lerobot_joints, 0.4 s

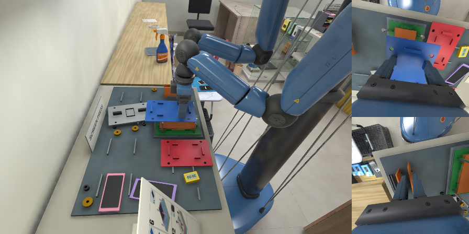R joints 3 -15 121 0 -106 -4, 337 -229 101, 0 0 -100, -1 100 0, 18. L joints -34 4 108 0 -113 33, 388 10 139, 0 0 -100, 2 100 0, 76. Torso joints 790. Base. Camera 470 555 593, -9 -73 -68, -100 6 6
{"right_j1.pos": 3.2, "right_j2.pos": -15.1, "right_j3.pos": 120.8, "right_j4.pos": 0.2, "right_j5.pos": -105.7, "right_j6.pos": -3.6, "right_grip.pos": 19, "left_j1.pos": -33.8, "left_j2.pos": 4.2, "left_j3.pos": 108.3, "left_j4.pos": 0.0, "left_j5.pos": -112.6, "left_j6.pos": 32.8, "left_grip.pos": 81, "t1.pos": 790.2, "forward.pos": 0.0, "left.pos": 0.0, "turn_left.pos": 0.0}

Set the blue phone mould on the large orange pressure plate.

{"right_j1.pos": 3.2, "right_j2.pos": -15.1, "right_j3.pos": 120.8, "right_j4.pos": 0.2, "right_j5.pos": -105.6, "right_j6.pos": -3.5, "right_grip.pos": 19, "left_j1.pos": -40.5, "left_j2.pos": 1.8, "left_j3.pos": 109.9, "left_j4.pos": 0.1, "left_j5.pos": -111.6, "left_j6.pos": 41.0, "left_grip.pos": 70, "t1.pos": 790.4, "forward.pos": -0.1, "left.pos": -0.2, "turn_left.pos": 0.0}
